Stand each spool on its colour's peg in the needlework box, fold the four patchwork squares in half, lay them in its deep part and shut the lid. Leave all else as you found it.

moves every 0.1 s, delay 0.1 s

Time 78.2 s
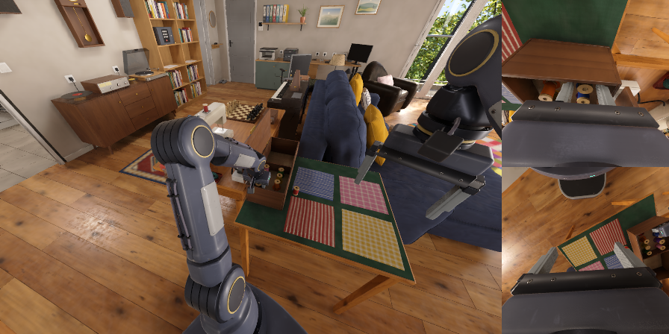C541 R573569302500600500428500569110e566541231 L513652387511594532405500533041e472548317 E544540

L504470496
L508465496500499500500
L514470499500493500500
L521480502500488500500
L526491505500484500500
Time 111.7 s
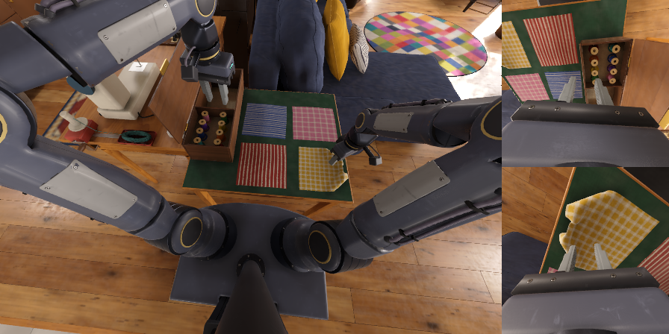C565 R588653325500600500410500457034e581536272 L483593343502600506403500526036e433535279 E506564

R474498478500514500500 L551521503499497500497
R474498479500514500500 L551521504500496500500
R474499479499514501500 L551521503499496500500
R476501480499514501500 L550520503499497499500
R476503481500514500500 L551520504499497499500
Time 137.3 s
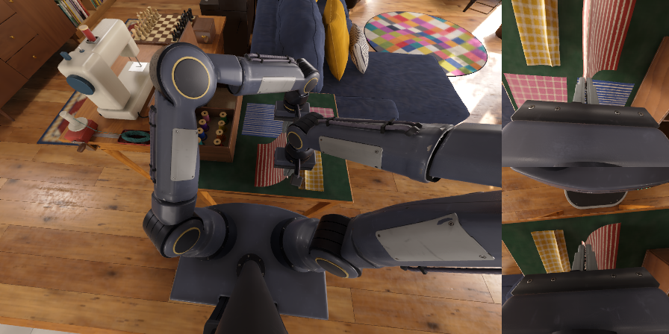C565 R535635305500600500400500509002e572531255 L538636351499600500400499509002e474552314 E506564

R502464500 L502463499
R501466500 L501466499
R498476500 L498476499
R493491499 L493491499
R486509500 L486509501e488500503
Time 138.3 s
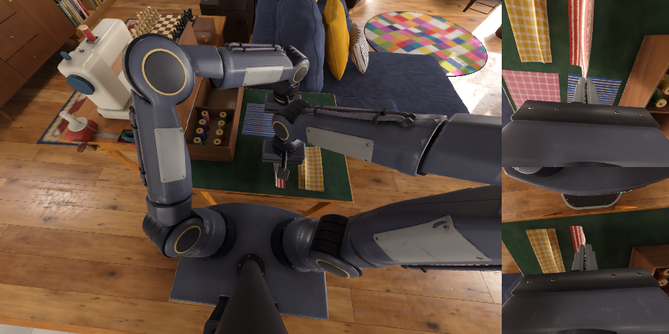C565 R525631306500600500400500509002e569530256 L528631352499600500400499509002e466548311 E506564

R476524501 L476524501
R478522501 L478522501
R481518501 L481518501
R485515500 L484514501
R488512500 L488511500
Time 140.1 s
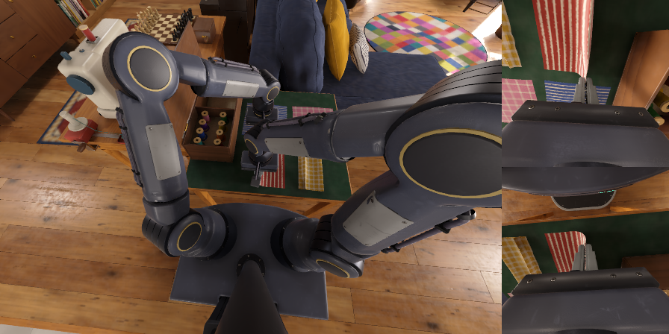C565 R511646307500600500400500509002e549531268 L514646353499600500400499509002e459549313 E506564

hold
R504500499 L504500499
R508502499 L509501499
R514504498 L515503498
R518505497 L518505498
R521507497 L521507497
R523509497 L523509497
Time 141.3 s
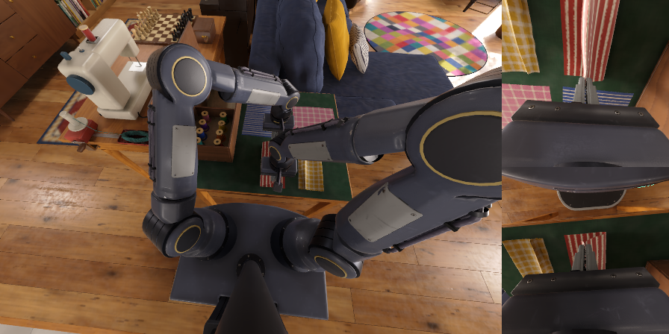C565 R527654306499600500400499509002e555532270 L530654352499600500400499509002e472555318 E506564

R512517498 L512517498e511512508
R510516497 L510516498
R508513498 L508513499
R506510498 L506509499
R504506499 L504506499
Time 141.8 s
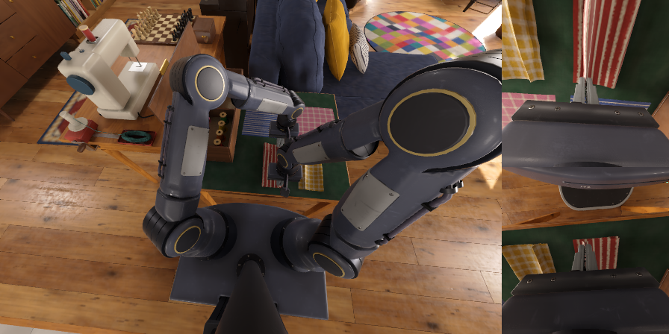C565 R533663305500600500400500509002e552534276 L536663351499600500400499509002e479561321 E506564

R502503499 L502503499
hold
hold
hold
R499499500500500500522 L499499499500500500522
hold
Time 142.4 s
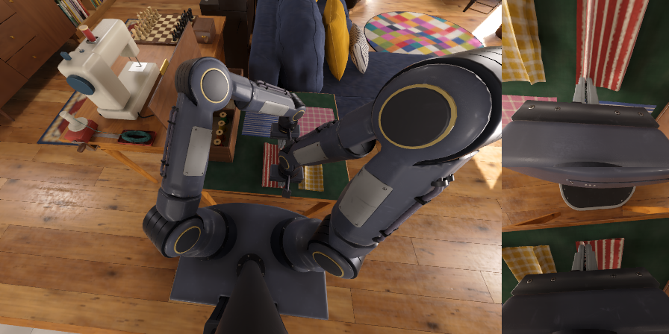C565 R534665305500600500400500509002e552534278 L537665351499600500400499509002e480562321 E506564

hold
R500500499
L500500500
hold
hold
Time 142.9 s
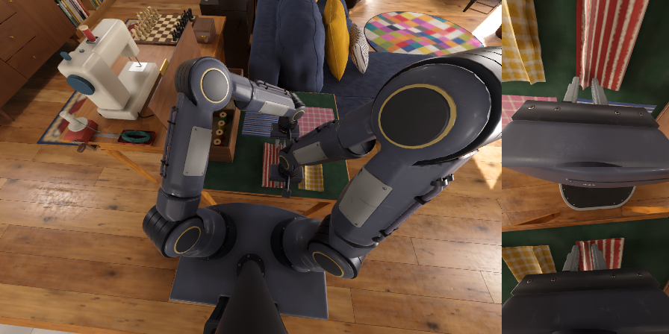C565 R534665305500600500400500509024e552534278 L537665351499600500400499509024e480562322 E506564

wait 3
R500492499500499500510 L500491499500501500510
R500484500500497500500 L499482499500502499500
R501474502500495499500 L496473501500505499500
R502471504500493499500 L491473504500508500500
R503477505500489500500 L488478507500513500500
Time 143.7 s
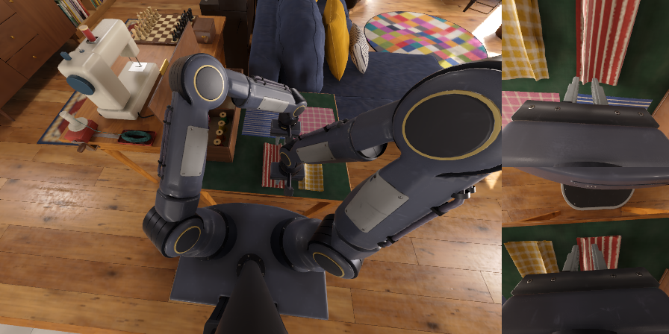C565 R535659306500600500400500505029e556533273 L537659351500600500401500512024e477559320 E506564

R503486505500486500500 L486487507500517500500
R503493505500484500500 L484493508500519500500
R503495505500483500500 L483495510500519500500
R504495506500483500500 L481496511500519500500
R504495506500484499500 L480497510500519500500
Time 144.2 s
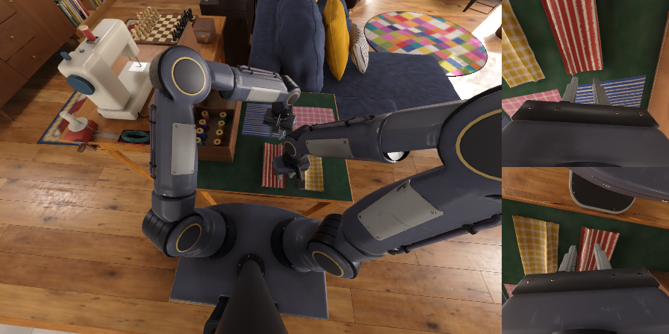C565 R536652309500600500402500480034e564532268 L530652356500600500409500540034e469557321 E506564

R504496506500484499500 L480497510500519500500
R504497507500483500500e501501502 L480496511500519500500
R504497508500483500500 L481496511500519500500
R504497508500483500500 L481496511501519500500
R504498509500484500500 L482496510500519500500
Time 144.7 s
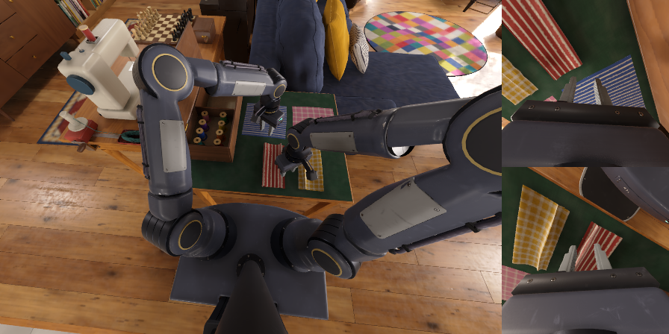C565 R539650313500600500412500452034e566532269 L520650361500600500428500569034e460558322 E506564

R504498509501484500500 L481497510500519500500
R503498509501484500500 L482499509500519500500e484506505
R503498511500483500500 L483499508501519500500e485506505
R504499518500483500500 L484501508500519500500
R504500527500484500500 L483502509500519500500
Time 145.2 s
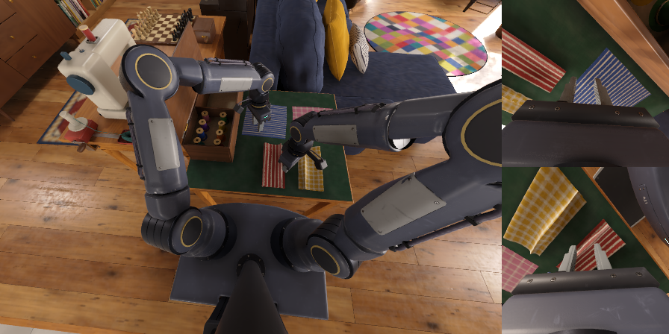C565 R541649318500600500430500428034e568533272 L510649367500600500455500589034e452560324 E506564

R503501536500484500500 L483505509500519500500
R501503542500485500500 L482507509500519500500
R501504543500485500500 L484510507500519500500
R500504544501485500500 L486511506501519500500
R500504543501485500500 L490512504501518500500
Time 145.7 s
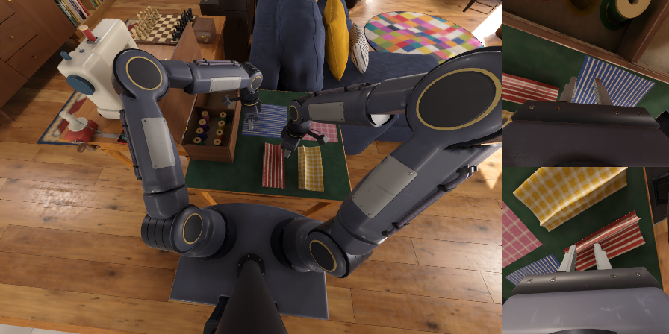C565 R542650337500600499453499412034e566538285 L502653371500600500488500599034e446563326 E506564

R500504544501485500500 L491513503500516500500
R500505543500485500500 L493518502500510500500
R501507542500486500500 L495523502500505500500
R501514536501488500500 L497522500
R500520527501490500500 L499516500
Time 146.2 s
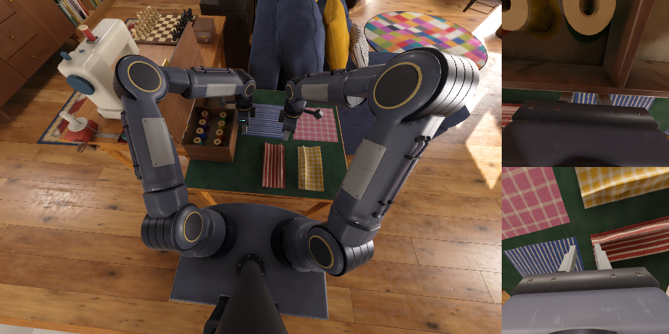C565 R542653359500600499479499402034e565548301 L498662373500600500511500599034e443568329 E506564

R499523517501494500500 L500507499
R500523510
R500519503 L500499499
R500514501
R500507500
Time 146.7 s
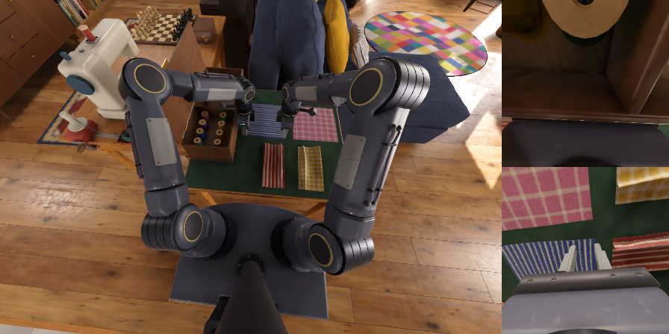C565 R542664368500600500488500401034e564557310 L497666373500600500511500599034e443570330 E506564

hold
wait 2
R500500499 L500500499
L500501499
R500501499500499500500
R500502499 L500501499
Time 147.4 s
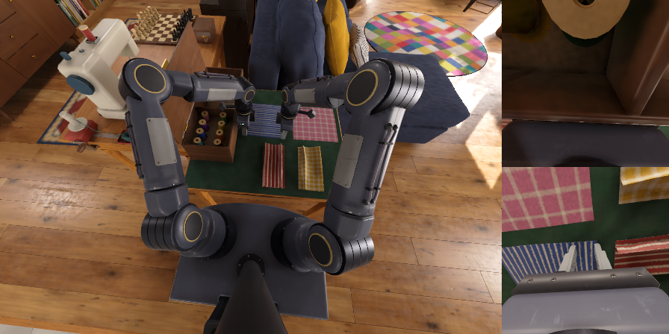C565 R542666368500600500488500401034e563558311 L497666373500600500511500599034e443570330 E506564

R500503499
R500502499
R500503499 L500501499
hold
R500502499
hold
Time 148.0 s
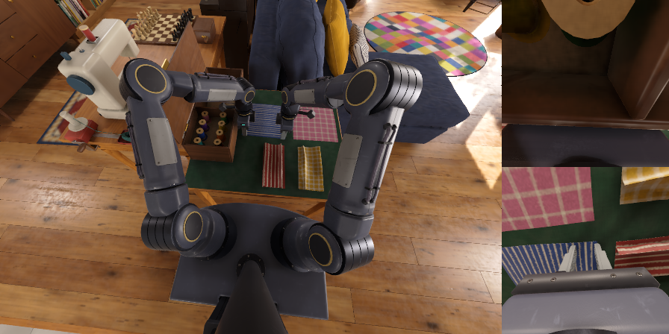C565 R542667369500600500489500401034e563558312 L497667374500600500511500599034e444570330 E506564

hold
R500502499500500500493 L500501499500500500493
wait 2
R500501499500500500504 L500502499500500500504
R500501498500500500493 L500501499500500500493
hold
R500502499
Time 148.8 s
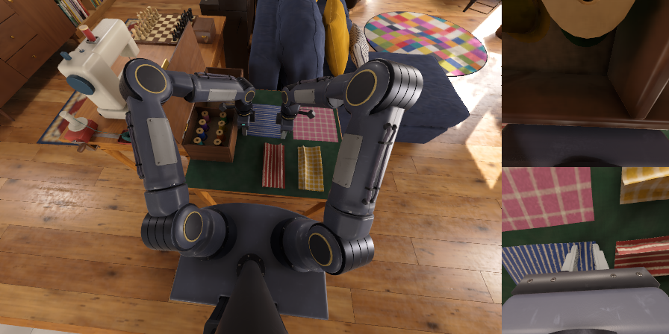C565 R542667368500600500488500401027e563558312 L497667373500600500511500599028e444570330 E506564

R500502499500500500504 L500502499500500500504
R500502499500500500504 L500502499500500500493
R500502498500500500493 L500501499
hold
L500502499500500500504
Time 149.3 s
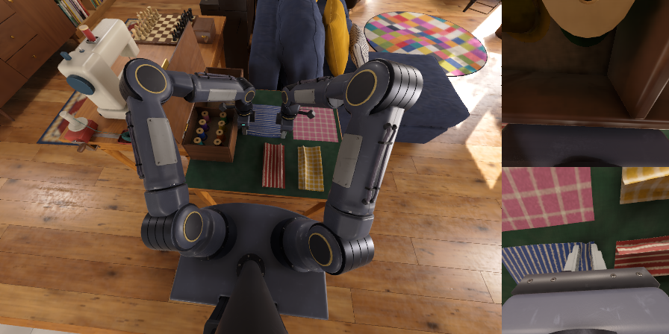C565 R542667369500600500488500401021e563558312 L497667374500600500511500599016e444570330 E506564

R500501498500500500504 L500502499500500500495
R500501499500500500495 L500501499
R500502499 L500501499500500500495
R500502499500500500495
R500502499500500500504
R500502499500500500504 L500502499500500500497
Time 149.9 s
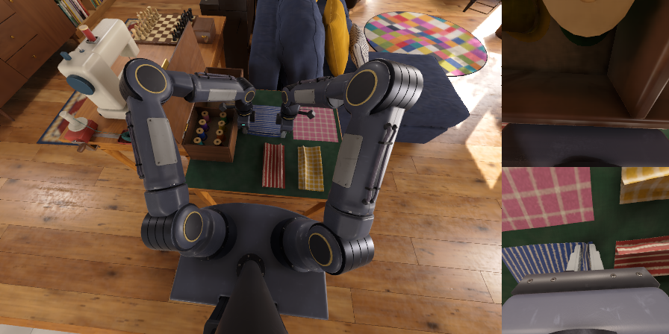C565 R542667368500600500488500401011e563558312 L498667374500600500511500599008e444570330 E506564

R501502499500500500504
hold
R500502499500500500504 L500501499500500500504
R500502499500500499504
R500501499500500499504 L499502499500500500497
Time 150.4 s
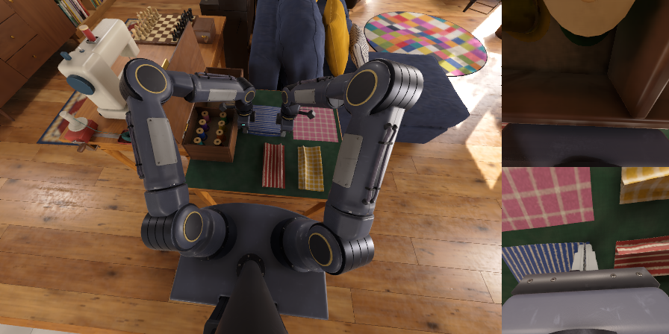C565 R542667368500600500488500401002e564558312 L498667374500600500511499599002e444570330 E506564

hold
R500502499
L500501499500500500504
hold
L500502499
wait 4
R501496499 L500496499
R501489500 L500489500
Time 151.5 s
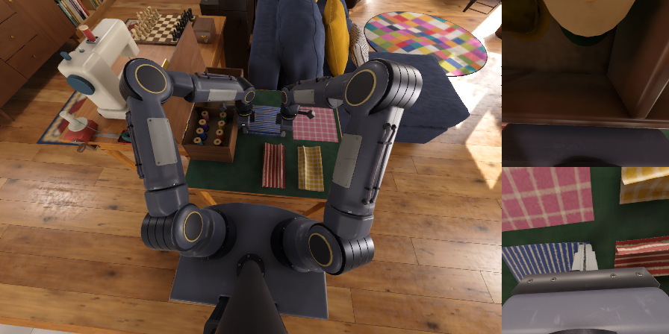C565 R542667369501600500488500401002e563558312 L498667374500600501511499599002e444570330 E506564

R501480500 L500479501
R500473501 L501472501
R501467501 L501468501
R501464501 L501465501
R501463501 L501463501
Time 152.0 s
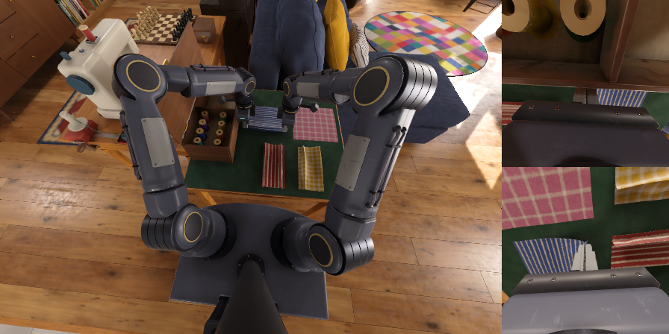C565 R543655369501600501488501401002e565552306 L498655374501600501511499599002e443564326 E506564

R501463500 L501463500
R501463499 L501464500
R501464499 L501464499
R502464499 L502464498
R502464498 L502463498
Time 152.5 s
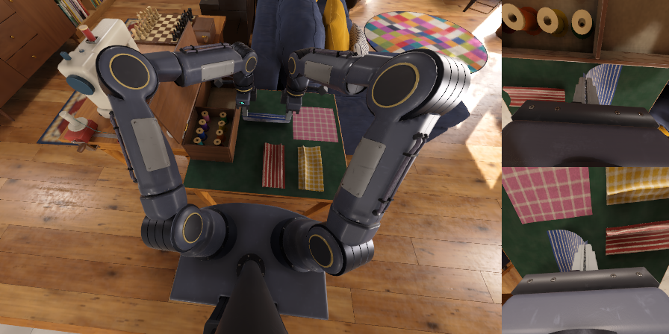C565 R543638369501600501488501401002e566548301 L498638375501600500511500599002e443559322 E506564

R501464497 L502464497
R501466498 L501465498e502496496
R501475501 L501476501
R501489505 L501490506
R501507512 L502508512
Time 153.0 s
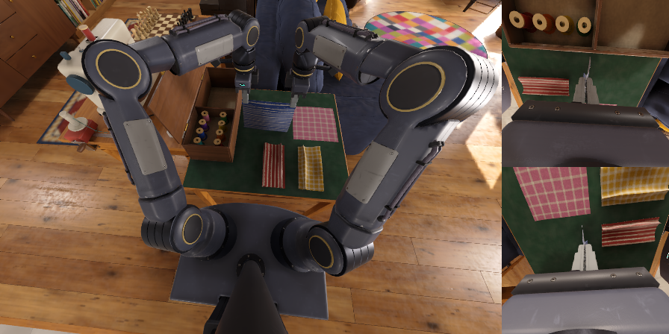C565 R544621369501600501488501401002e567544296 L499620374501600501511499599002e444555319 E506564

R502522518 L502521517
R503529522 L502528522
R503527523 L502527524
R502525524 L502526524
R502525524 L502525523
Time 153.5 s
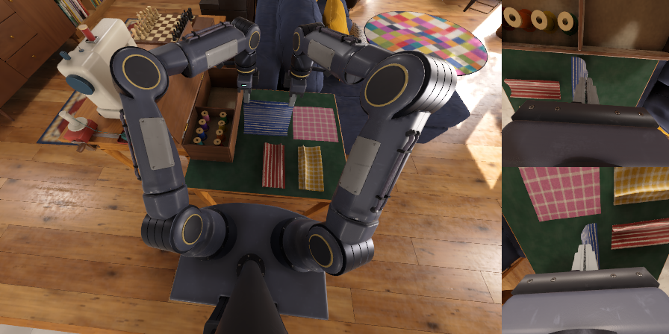C565 R545630378501600500488500401002e565551305 L500630384500600500511500599002e448562325 E506564

R502524522 L502524522
R502523520 L502522520
R501519517 L501519517
R501515514 L501515514
R501511510 L501511511
